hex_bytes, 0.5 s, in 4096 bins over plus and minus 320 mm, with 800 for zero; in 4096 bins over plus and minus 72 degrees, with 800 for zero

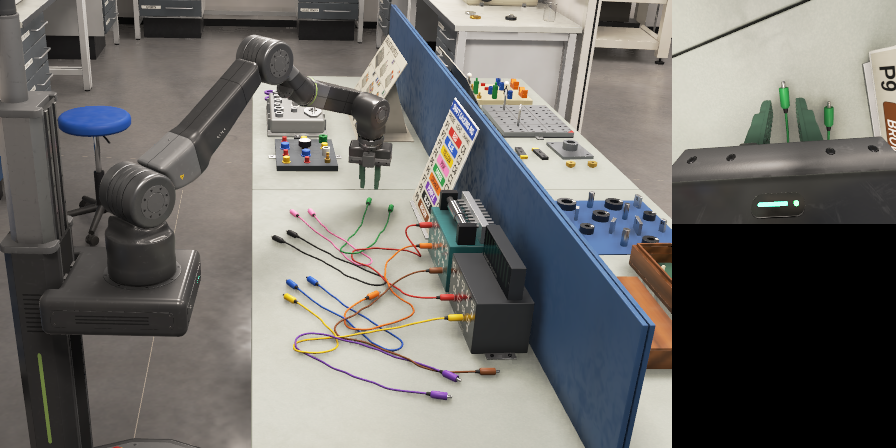R 122 865 2180, 3 98 19, 99 0 -16, 27. Base. Camera 1786, 1 41 91, 100 -3 0

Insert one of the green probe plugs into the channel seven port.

7ED801875800800800C23800800800
